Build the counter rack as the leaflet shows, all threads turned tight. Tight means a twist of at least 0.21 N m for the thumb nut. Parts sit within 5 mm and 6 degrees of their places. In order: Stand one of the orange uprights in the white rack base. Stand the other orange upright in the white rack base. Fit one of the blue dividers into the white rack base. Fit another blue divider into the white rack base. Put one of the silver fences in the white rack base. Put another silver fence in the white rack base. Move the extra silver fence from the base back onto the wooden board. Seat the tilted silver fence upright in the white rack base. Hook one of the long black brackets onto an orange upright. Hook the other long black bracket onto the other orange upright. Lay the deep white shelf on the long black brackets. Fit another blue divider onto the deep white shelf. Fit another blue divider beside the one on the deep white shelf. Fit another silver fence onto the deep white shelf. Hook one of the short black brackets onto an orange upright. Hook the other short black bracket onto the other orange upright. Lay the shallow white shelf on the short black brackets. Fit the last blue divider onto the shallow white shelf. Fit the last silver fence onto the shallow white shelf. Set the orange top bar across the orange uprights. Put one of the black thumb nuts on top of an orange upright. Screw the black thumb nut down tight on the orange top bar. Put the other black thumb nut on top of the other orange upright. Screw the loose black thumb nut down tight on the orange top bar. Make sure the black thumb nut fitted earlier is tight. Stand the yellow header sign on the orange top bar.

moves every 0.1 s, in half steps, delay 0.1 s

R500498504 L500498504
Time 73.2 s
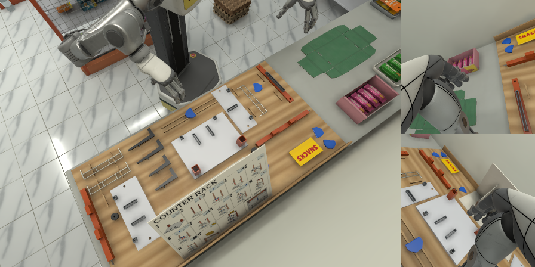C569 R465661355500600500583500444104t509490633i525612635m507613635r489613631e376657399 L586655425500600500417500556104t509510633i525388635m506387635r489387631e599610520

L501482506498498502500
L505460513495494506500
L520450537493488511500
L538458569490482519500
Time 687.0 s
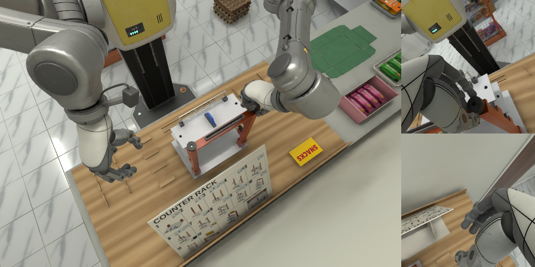C569 R458615277529594516461527412037t514524634i526577636m507578635r489543571e369549326 L535643323499600499568500427018t515470634i526430636m506443630r489453560e551594388

Li499495500m501479504r500501506
Lt500502500m500491502r501501506
Lm500499501r501501505
Lr500501504
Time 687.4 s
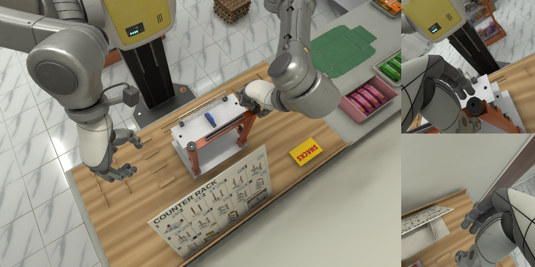C569 R458615277529594516461527412037t514524634i526577636m507578635r489543571e369549326 L535643323499600499568500427039t514477634i526423636m507421635r489456568e551594388

Lr500501502
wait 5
L499498506500500498500
hold
L500498504
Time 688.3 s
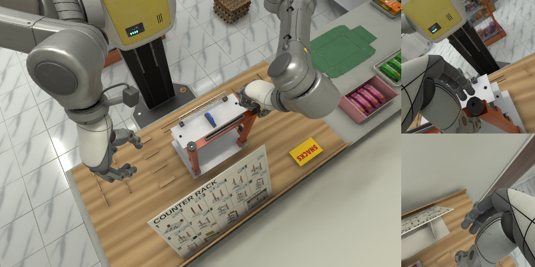C569 R458615277529594516461527412037t514524634i526577636m507578635r489543571e369549326 L535643323500600500568500427037t514476634i525423636m507423635r489457571e551594388

hold
hold
L505498507500494500500
L513496512500482500500
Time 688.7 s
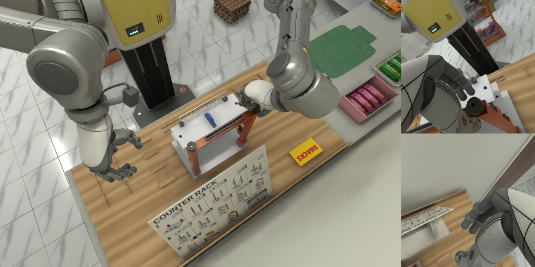C569 R458615277529594516461527412037t514524634i526577636m507578635r489543571e369549326 L535643323500600500568500427037t514476634i525423636m507423635r489457571e551594388

L515496514500472500500
L511498509500466502500
L505498507500460502500
L502498504500456500500e521494527
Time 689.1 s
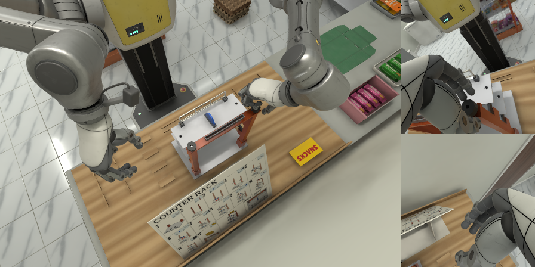C569 R458615278529594516461527412037t514524634i526577636m507578635r489543571e369549326 L538643325500600500582500443037t514476634i525423636m507423635r489457571e555594392

L500498502498442500500
L500498504498422500500e543486561
L501498506498420502500
L501496506498436502500
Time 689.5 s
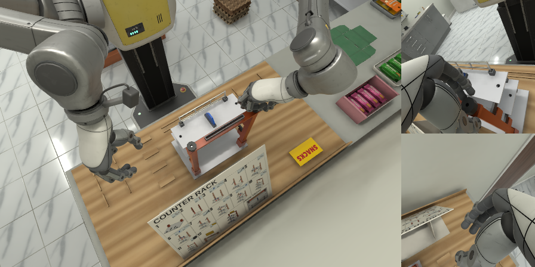C569 R458615277529594516461527412037t514524634i526577636m507578635r489543571e369549326 L538643325501600501599499488037t514476634i525423636m507423635r489457571e563591402

L500496502498464502500
hold
L498500500500502500500
hold
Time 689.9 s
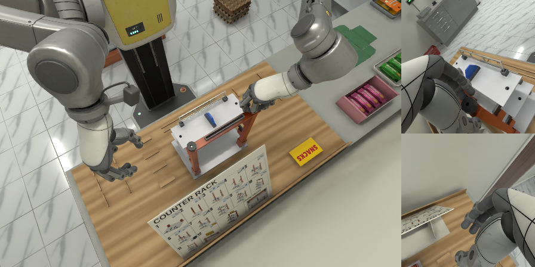C569 R458614278529594516461527412037t514524634i526577636m507578635r489543571e369549326 L538642325500600500599500510037t514476634i525423636m507423635r489457571e567590410

hold
hold
Lt500498500i500503500m500502500
Lt501495500i500506500m500504500
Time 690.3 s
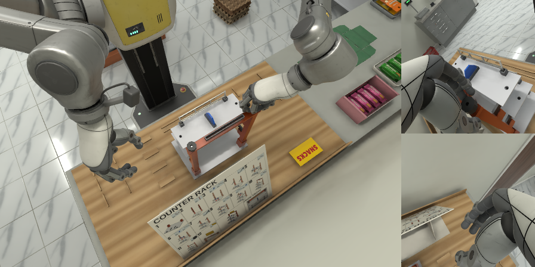C569 R458615278529594516461527412037t514524634i526577636m507578635r489543571e369549326 L538642325500600500600500509037t514476634i525423636m507423635r489457571e567590410

Li500506500m500504500
Lt501496500i500506500m500499500
Lt501496500i500506500m500499500
Li500501499
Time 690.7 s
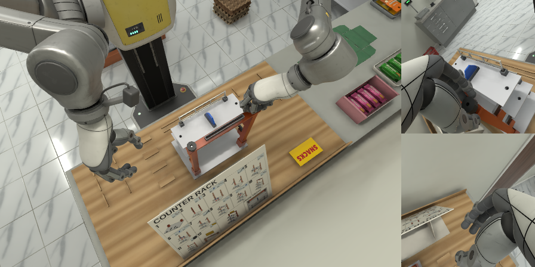C569 R458615277529594516461527412037t514524634i526577636m507578635r489543571e369549326 L538642325500600500600500509028t515471634i526429636m507424635r489457571e567590410

Lt501496500i500500499
Lt501496500
hold
Lt501497500
Lt501497500
Lt500499500
Lt501492498i499505499m500505499r500500499
Lt501486495i499508498m500508498r500500497
Lt501485494i498509497m500508497
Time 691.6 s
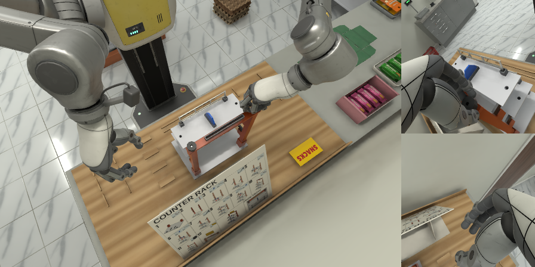C569 R458615278529594516461527412037t514524634i526577636m507578635r489543571e369549326 L538643325500600500600500509021t516464634i526429635m507425635r489457570e567590410

Lt501482494i498510497m500509497r500500497
Lt502480492i498511497m499510496r500500497
Lt501480492r500500497
L500496502500502500500t501480493r500500497
Lt501480493m500510497r500499497
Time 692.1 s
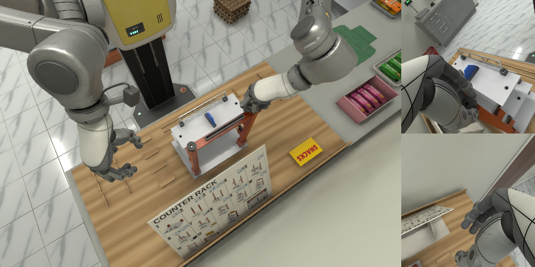C569 R458615278529594516461527412037t514524634i526577636m507578635r489543571e369549326 L538643325500600500600500509018t517462633i526430635m506426635r489457566e567590410

L498496502500502500500t501480493r500499497
Lt501479491i498512496m500511496r500499497
Lt502475490i498513496m500513496r500499498
Lt502472488i498515495m500514495
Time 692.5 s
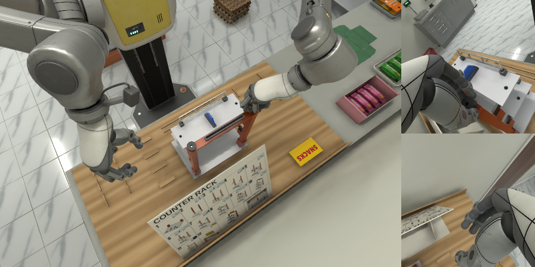C569 R458615278529594516461527412037t514524634i526577636m507578635r489543571e369549326 L538643325500600500600500507018t516462633i526430635m506426635r489456562e567590409

Lt501476490i498513496m500513495r500498499
L498496502498502500500t501479492i498511497m500511496e495498491
L498496502498510500500t501479492e492500485
L498496502500518500500t501475490i498512496m500512495
L498498502500526500500t502472488i498514495m500514495
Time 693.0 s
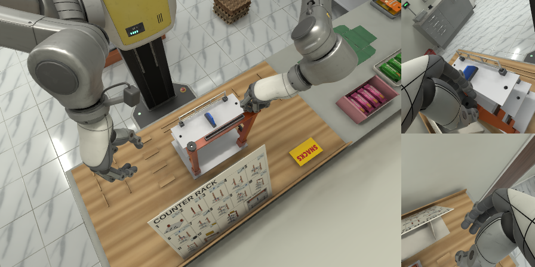C569 R458614278529594516461527412037t514524634i526577636m507578635r489543571e369549326 L538643325500600500600500504018t516462633i526431635m506426635r489453560e567589409

L498498502500534500500t502471487i498515495m500515494
L498496502500540500500t502471487
L498496502500538500500t501471487
L496498504500532500500t501471487e474504463
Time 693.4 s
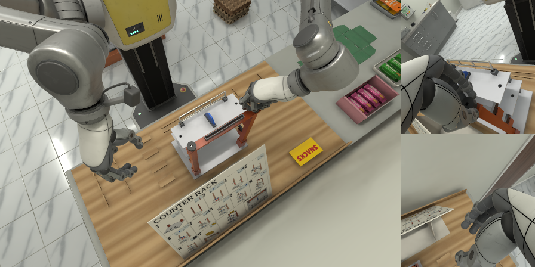C569 R458615277529594516461527412037t514524634i526577636m507578635r489543571e369549326 L538643325500600500598500482017t517462633i526431635m505426635r489453560e564592403

L497498506502524498500t501471487i497516494
L497496508502514498500t501471487m501513495
Lt501471487
Lt501471487i498515495
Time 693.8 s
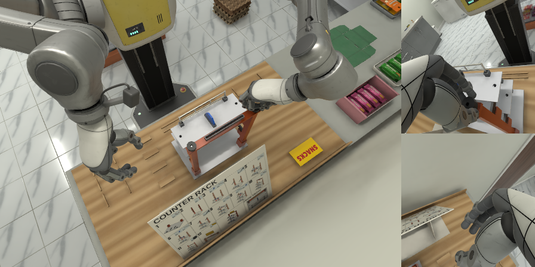C569 R458615277529594516461527412037t514524634i526577636m507578635r489543571e369549326 L538643324500600500594500467018t516462633i525430635m505427635r489453560e560592399

Lt501471487
Lt501471487
Lt501471487i498513496
Lt500471487
Lt500471487
Lt500471487
Lt500471487i498512496
Lt500471487
Lt500471487m500514494
Lt500471487
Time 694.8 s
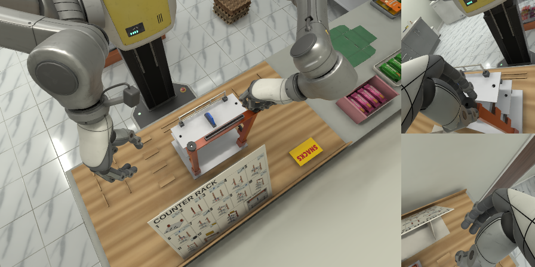C569 R458615277529594516461527412037t514524634i526577636m507578635r489543571e369549326 L538642325500600500594500466018t516464634i526433635m506426635r489453560e560592398

Lt500471487i497511496
Lt500471487
Lt500471487
Lt500471487
Lt499471487
Lt499471487
Lt499471487
Lt499479492i498508497m501510496
Lt499494498i500502499m500503499
Lt500501500i500499500m500499500
hold
Li500499500m500499500
Lt500500499i500499500m500499500
Lt500502499i500496500m500497500
Lt499509499i500491500m500493500r500502504
Lt498513500i500491500m501493500r500503507
Lt498509501i500494501r500503507
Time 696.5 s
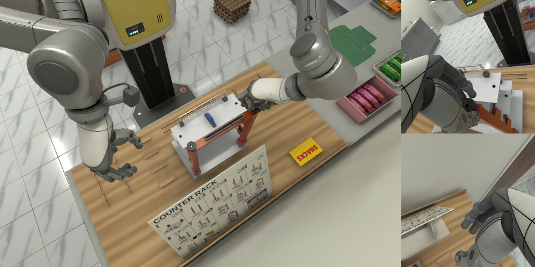C569 R458615277529594516461527412037t514524634i526577636m507578635r489543571e369549326 L538642325500600500594500466024t516467633i526429635m506423635r489453560e560592398

Lm501500500r500501506
Lr500500504
Lt500499500m500503500r500500503
hold
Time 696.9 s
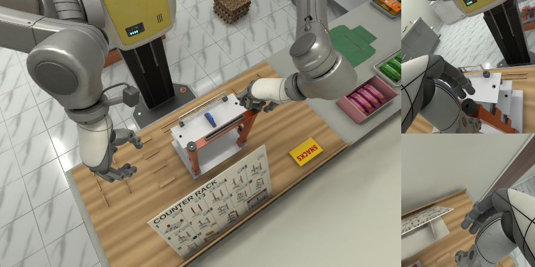C569 R458615277529594516461527412037t514524634i526577636m507578635r489543571e369549326 L538642325500600500594500466041t514477634i526422636m507419635r489457569e560592398

Lm500503500
L498500502498498500500
L496500500498488500500
L496500500500476500500
L494500499500468500500
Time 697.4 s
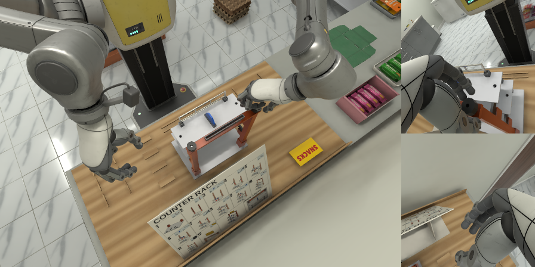C569 R458615277529594516461527412037t514524634i526577636m507578635r489543571e369549326 L537643324500600500595500469039t514477634i526422636m507422635r489457571e561592399

L494500499498464500500
L496500500498462500500
L500500502498456502500e518486534
L500498504498440502500
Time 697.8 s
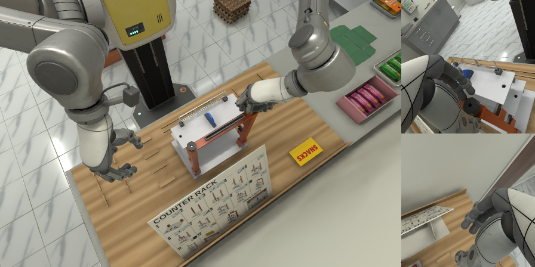C569 R458615277529594516461527412037t514524634i526577636m507578635r489543571e369549326 L536643324501600500600499490039t514477634i526422636m507422635r489457571e564591405

L500496504498430500500
L499498506500438500500
L500498504500456502500m500499501
hold
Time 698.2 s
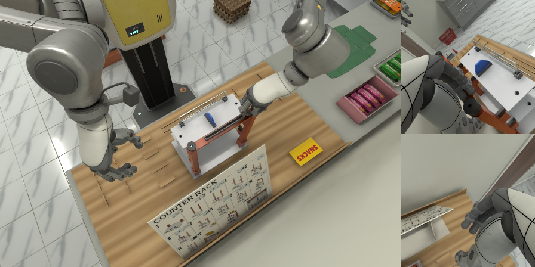C569 R458614278529594516461527412037t514524634i526577636m507578635r489543571e369549326 L536643324501600500593499537039t514477634i526422636m507422635r489457571e569586416

L500500500498498500500
hold
hold
Li500501499m500501499
